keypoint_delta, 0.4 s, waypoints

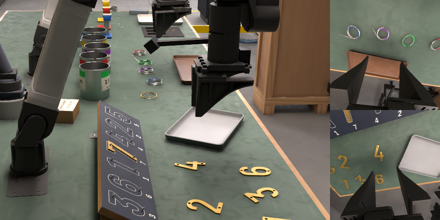R 70 371 978, 0 100 -2, -8 2 100, 53. L -15 367 1572, 6 100 -1, -11 2 99, 75. Camera 1337, 1 36 93, 100 -2 0

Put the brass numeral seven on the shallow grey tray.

R422531436426485506460497453
